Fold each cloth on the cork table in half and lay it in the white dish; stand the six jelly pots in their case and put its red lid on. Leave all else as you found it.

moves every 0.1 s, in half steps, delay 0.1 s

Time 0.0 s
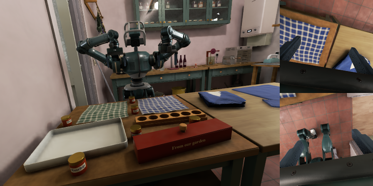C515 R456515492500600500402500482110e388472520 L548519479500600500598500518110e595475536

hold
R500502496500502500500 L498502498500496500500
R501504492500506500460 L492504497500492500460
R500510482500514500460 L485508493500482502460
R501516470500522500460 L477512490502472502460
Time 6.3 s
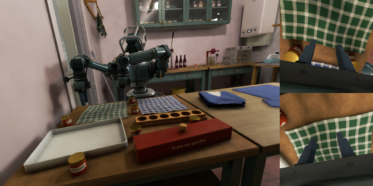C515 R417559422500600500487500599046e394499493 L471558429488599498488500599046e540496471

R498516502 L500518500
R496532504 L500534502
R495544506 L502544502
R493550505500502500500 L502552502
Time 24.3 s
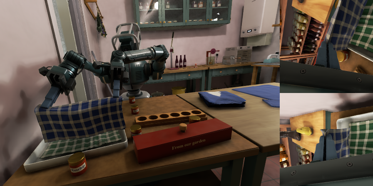C515 R422535341481564426467567567003e405498452 L476535354503560420477578558002e532498450

R478506478 L488504479
R489504491
hold
hold
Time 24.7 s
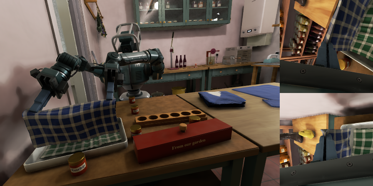C515 R419535337481563425466568565003e407502450 L473535351503559419476579557002e524502450

hold
hold
hold
hold
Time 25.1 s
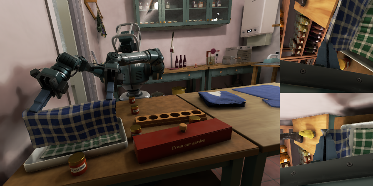C515 R419535337481563425466568565003e407502450 L473535351503559419476579556002e524502450

hold
hold
hold
hold
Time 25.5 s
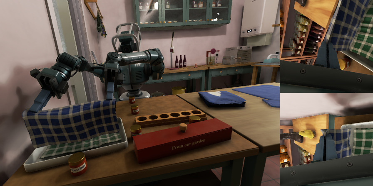C515 R419535337481563424466568565003e407502450 L473535351503559419476579556002e524502450

R496514500 L504514498
R494526499 L504526500
R494544503502500502500 L504544504
R491556511506502503500 L501554510504500500500
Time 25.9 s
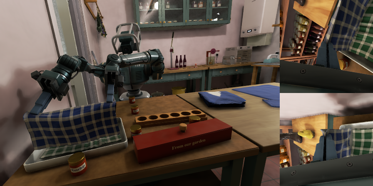C515 R419538337481563425466568565003e406503450 L473538351503559419476579556002e524503449

R488560525514504503500e490502501 L498558524514500505500
R485560537524506506500 L495558538521502508500
R482556547530506507500 L492556547527504511500
R481558552535508507500 L491558551531506513500
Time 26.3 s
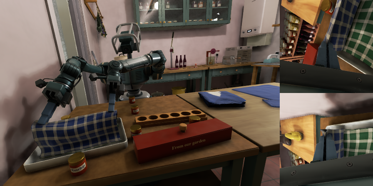C515 R417549343478571433466559573003e404503450 L471549357499567425474572564002e527505448

R479558552535508507500 L489558551533506513500
R481558552537508509500 L491558551533506513500
R481556552537508509500 L489556551533506513500
R483554549535508507500 L489554549531506513500
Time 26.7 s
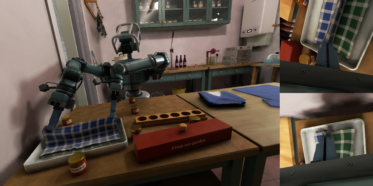C515 R414560354471584454468537587003e404505450 L468560368488581442471553580002e532508447

R486544539528506507500 L494542540525504510500
R489532527520504506516 L497532528520502506516
R493518515 L501518516
R497510506504502500500 L499510506
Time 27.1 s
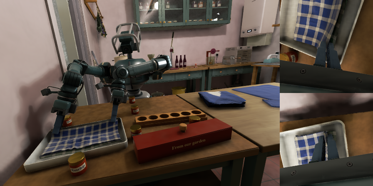C515 R412567361466589470470520593012e407509448 L467567375482588456470538588010e536512446

L500504502502502500500
hold
R502496502 L502496502
R504488504 L502490504
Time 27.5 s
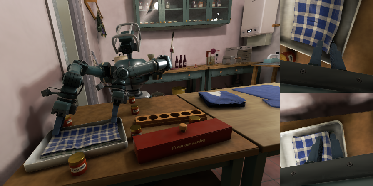C515 R412568362466589471471520594019e407509448 L467568375481588457471537588018e536513446

R504468504 L503474508
R504450504 L503460508
R502432502 L502448502
R498426498500500500538 L498446496
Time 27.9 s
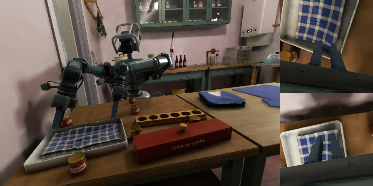C515 R413560363466589471471520594019e407506449 L468561376481588457471537588018e537510446

R494438495 L495456493
R494456495 L495470493
R496478498 L498486496
hold
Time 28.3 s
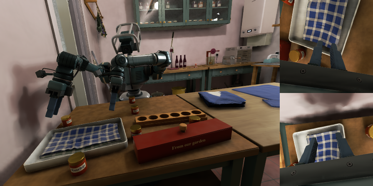C515 R412548362466589471471520594047e409502450 L467553375481588457471537588018e535507447

hold
hold
B500501503
B500503511
B500507524
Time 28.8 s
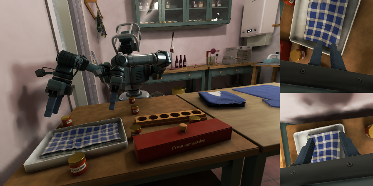C515 R412548362466589470470520593057e410502449 L467553375481588457471537588018e535506447

B500511537
B500515548
B500517558
B499519566
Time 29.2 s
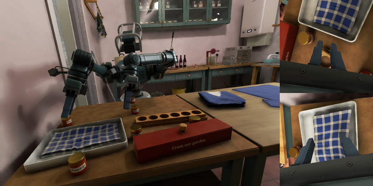C515 R433548356469589467461520590057e423502443 L487553375486588455462537585018e548506453

B499521573
B499523577
B500523580
B500523579
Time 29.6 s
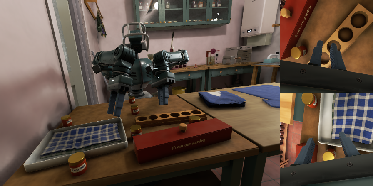C515 R480548351477589462444520580057e452502434 L529553381495588453445537575018e572506470

B499522576
B499521572
B499519565
B500516557
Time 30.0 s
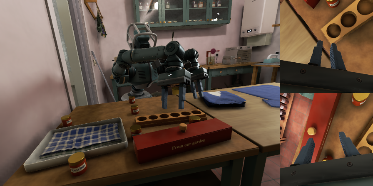C515 R531548357485589457427519566057e484502431 L572553396505588453430537561018e593507493

B500513547
B500510535
B500507523
hold
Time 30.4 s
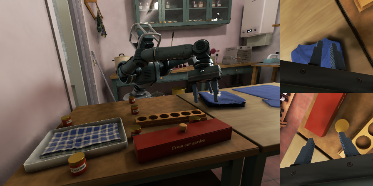C515 R562548366492589456419519555057e505502433 L596553411512588454422537551018e604507510

hold
hold
R500498500 L500498500 B500500501
R502488502e502490500 L502488500e500490500
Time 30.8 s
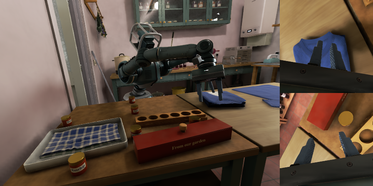C515 R565548367493589456418520553057e507502433 L599553413513588455421537549018e605507512

R502476500e502476500 L500476500e500476500
R500462500e500462500 L498462500e502462500
R500454500e500454500 L500454500e500454500
R500444500e502450502 L502444500e498450500
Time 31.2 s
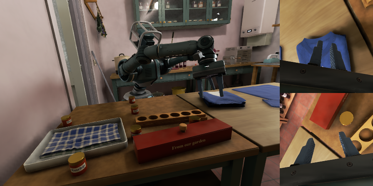C515 R566543367493589456418520553057e508497433 L599548413513588455421537549018e605502512

R500446500e502452502 L500446500e498450500
R500452500e500454500 L498452500e500454500
R500454500e500456500 L500456500e500454500
R500456500e500456500 L500456500e500456500
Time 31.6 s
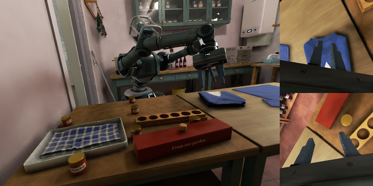C515 R566532367493589456417520553057e508487434 L599537413513588455421537549018e605492512

R500456500e500456500 L500456500e500456500
R500456500e500456500 L500456500e500456500
R500458500e500458500 L500458500e500458500
R500462500e500460500 L500462500e502460500
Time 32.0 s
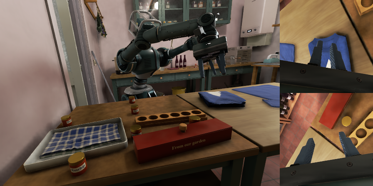C515 R566522367493589456418520553057e508478434 L599528413513588455421537549018e605482512

R500460500e500458500 L500460500e500458500
R500458500e500458500 L500458500e500458500
R500462500e500460500 L500460500e502460500
R500472500e498464498 L500474500e502466500
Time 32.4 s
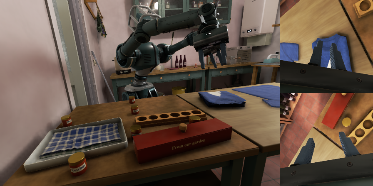C515 R566514367493589456418520553057e508469434 L599519413513588455421537549018e605473512

Re498478498 L502488500e504480498
Le502494500
hold
R500498500 L500498500
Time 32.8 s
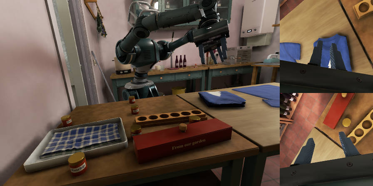C515 R566510367493589456418520553057e507464433 L599516413513588455421537549018e605469512

hold
R500498500
R490502495
R477506490498498502500
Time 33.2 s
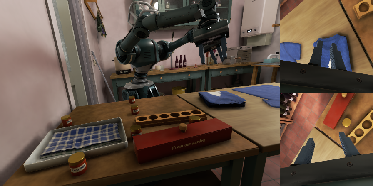C515 R566510367493589456418520553057e507464433 L599515413513588455421537549018e605469512

R452516479498496504500
R429524469497494506500
R411532462495494508500
R403534459495494508500
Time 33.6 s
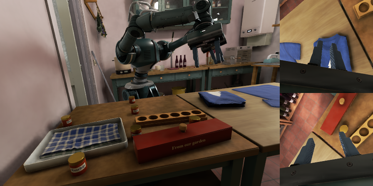C515 R556513364492589454416518551057e498463429 L599515413513588455421537549018e605469512

R401534461495492508500e412514472
R401534459495492508500
R401534459495492508500
R401534459495494508500e423524487
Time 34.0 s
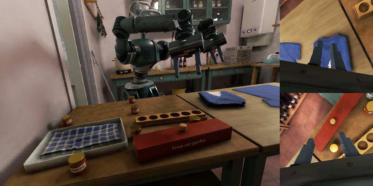C515 R536521356490586451412516545057e480465424 L599515413513588455421537549018e605469512

R401534459495494508500e423532491
R401536459495492508500
R403534459495492508500
R401534461495492508500
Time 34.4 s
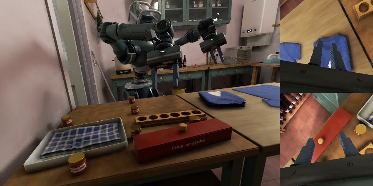C515 R515528347488584447409512540057e464470422 L599515413513588455421537549018e605469512

R401534461495492508500e440534502
R401534459495494508500
R402532457495494508500
R403532459495492508500
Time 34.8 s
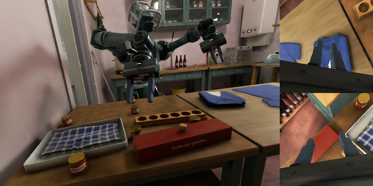C515 R495535339487582444407509534057e452476423 L599515413513588455421537549018e605469512

R401534459495492508500
R401534459493492507500
R403534461493494507500
R403534461495494508500
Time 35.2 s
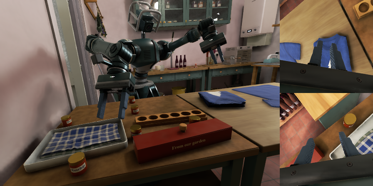C515 R474543331486579440404505529057e444481425 L599515413513588455421537549018e605469512

R411538464495492508500
R423544467495492506500
R448544477495494506500
R473538487496496504500
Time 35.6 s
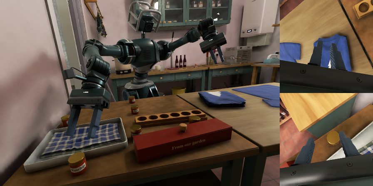C515 R455551323485576437403501523057e441487425 L599515413513588455421537549018e605469512

R492524495
R498510500
hold
R500500500500500502500
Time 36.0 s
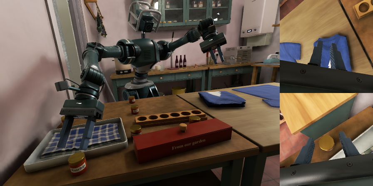C515 R452556321485575435402500522057e442490425 L599515413513588455421537549018e605469512

hold
hold
R502506500
R504512498
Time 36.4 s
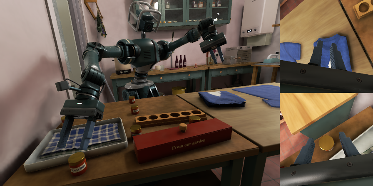C515 R452556321485574435402499522057e442490425 L599515413513588455421537549018e605469512

R506528497
R506542497500498498500
R504542498
R502532500
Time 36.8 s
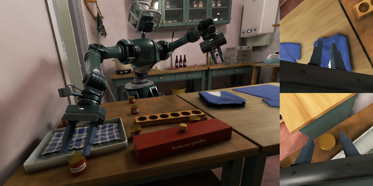C515 R453562321485575435402499521057e445493424 L599515413513588455421537549018e605469512

R500518500
hold
hold
R500500500500500500460
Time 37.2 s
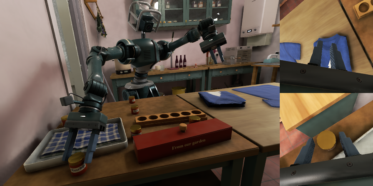C515 R453566321486575435402499521057e447495423 L599515413513588455421537549018e605469512

R500500500500500500460
R500500500500500500460
R500500500500500500460
R500500500500500500490
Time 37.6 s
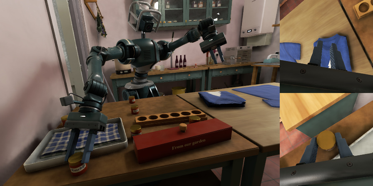C515 R453566321486575435402499521040e447495423 L599515413513588455421537549018e605469512

R500500500500500500490
R500500500500500500490
R500490500500502500500
R500474500
R509452509500508500500
R520434520500514500500
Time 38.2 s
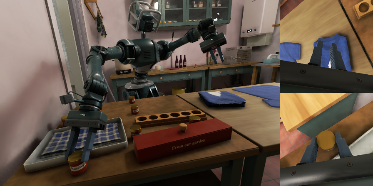C515 R453564321485575435402499522039e446494424 L599515413513588455421537549018e605469512

R541440538500522500500
R559462554500526500500
R574482565500530502500
R582494572500530500500
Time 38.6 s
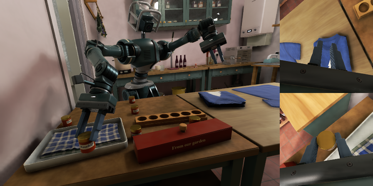C515 R461553328476575438406500535039e442486425 L599515413513588455421537549018e605469512

R586500574500530500500
R586502574500530500500
R585502576502530500500
R585502576502530500500
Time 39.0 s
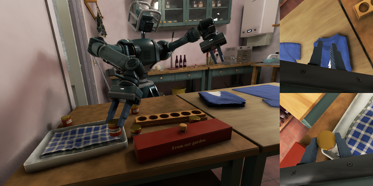C515 R478552343463574444416499554039e449484423 L599515413513588455421537549018e605469512

R585502576500530500500e574494487
R585502576500530500500e579496489
R583500576500530500500e579502493
R583500576500530500500e581508497
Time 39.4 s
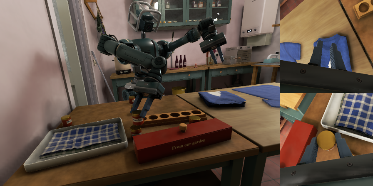C515 R496552359452574453430499571039e463483420 L599515413513588455421537549018e605469512

R584500574500530500500e586508502
R586502574500528500500
R574508565500526500500
R557516554500524500500
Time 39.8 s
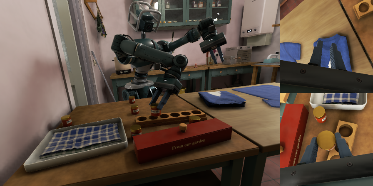C515 R513552374442574464447499585039e481485420 L599515413513588455421537549018e605469512

R533522533500518498500
R515522515500512498500
R502514502
R500506500
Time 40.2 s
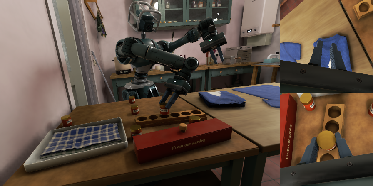C515 R522556382438574473459500591039e491489422 L599515413513588455421537549018e605469512

hold
hold
R498502500
R496504500
R496514500
